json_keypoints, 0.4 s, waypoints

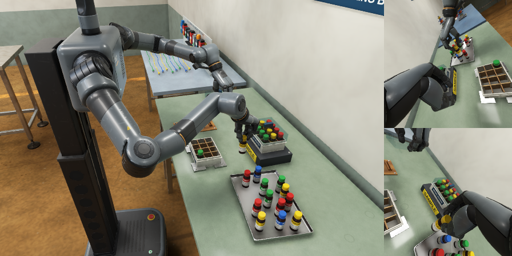R 590 -170 193, 1 0 -100, 82 57 0, 16, tips 17 30 123, 25 64 124, 6 61 124, -13 42 57. L 550 81 232, 0 -1 -100, -57 82 -1, 21, tips 17 -29 123, 25 -66 124, 6 -65 125, -13 -40 66. Base. Camera 298 -980 797, 9 83 -56, 99 -11 -1
{"right": {"points": [589.2, -169.9, 313.1, 575.4, -180.3, 193.0, 604.7, -160.1, 193.2], "thumb": [17.0, 30.2, 123.2], "index": [25.0, 63.7, 124.2], "middle": [5.6, 61.0, 124.1], "ring": [-13.5, 42.0, 56.7]}, "left": {"points": [549.5, 81.8, 352.0, 538.1, 97.2, 231.9, 561.1, 63.9, 232.2], "thumb": [16.6, -28.6, 123.3], "index": [25.2, -65.9, 124.3], "middle": [5.6, -65.4, 124.6], "ring": [-13.1, -40.3, 66.5]}, "base": [0.0, 0.0, 0.000]}

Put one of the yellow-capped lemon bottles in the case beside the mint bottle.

{"right": {"points": [485.8, -108.7, 286.1, 478.2, -117.0, 166.1, 491.7, -101.0, 166.0], "thumb": [18.1, 44.5, 119.2], "index": [24.0, 56.7, 122.2], "middle": [5.6, 54.0, 121.3], "ring": [-13.2, 41.2, 57.2]}, "left": {"points": [549.4, 81.9, 352.1, 538.0, 97.5, 231.9, 561.2, 63.9, 232.3], "thumb": [16.7, -28.9, 123.4], "index": [25.4, -65.8, 124.3], "ring": [-13.3, -40.4, 65.9]}}
